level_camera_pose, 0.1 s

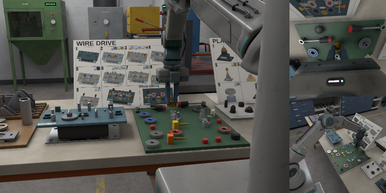R 99 301 1037, 0 100 0, 98 0 17, 17. Base. Camera 358, 0 27 96, 100 1 0
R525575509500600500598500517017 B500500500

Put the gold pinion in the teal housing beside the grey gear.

R516568503500600500597500525009
